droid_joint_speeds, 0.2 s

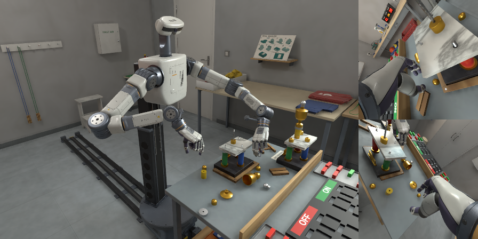R joints -16 63 3 136 46 -65 26, 401 -299 202, 0 0 -100, 96 26 0, 32, tips 15 14 125, 15 79 126, 7 44 74, -10 40 66, -21 39 59. L joints 66 15 -81 55 100 -51 -73, 642 -1 113, 21 -3 -98, 9 100 -1, 34, tips 15 -22 125, 23 -71 126, 7 -71 126, -10 -40 66, -21 -40 59. Torso joints 808. Base. Camera 870 -1145 775, -50 78 -38, 85 53 -3

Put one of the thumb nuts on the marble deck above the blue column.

[0.00, 0.00, 0.00, 0.00, 0.00, 0.00, 0.00, 0.67, 0.000, 0.000, 0.000, 0.000, 0.000, 0.000, 0.000, 0.000, 0.000, 0.000, 0.000, 0.000, 0.000, 0.000, 0.000, -0.24, -0.28, 0.14, -0.64, 0.07, 0.01, -0.52, 0.65, 0.000, 0.000, 0.000, 0.000, 0.000, 0.000, 0.000, 0.000, 0.000, 0.000, 0.000, 0.000, -0.002, 0.005, 0.004, 0.000, 0.000, 0.000, 0.00]
